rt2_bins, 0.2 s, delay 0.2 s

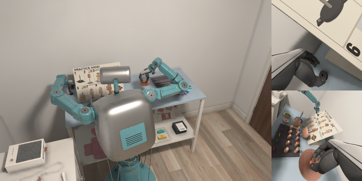R 399 -352 165, 0 0 -100, 76 64 0, 18, tips 15 30 124, 24 63 125, 7 64 125. L 748 226 44, 0 0 -100, -86 51 0, 44, tips 15 -17 124, 23 -76 125, 6 -77 125. Base. Camera -1025 418 1221, 73 -35 -58, -45 -89 -2

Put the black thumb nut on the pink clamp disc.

0 128 128 128 128 128 128 247 128 128 128 128 128 128 128 128 128 128 128 118 128 128 128 138 128 128 128 128 128 128 128 128 128 128 128 128
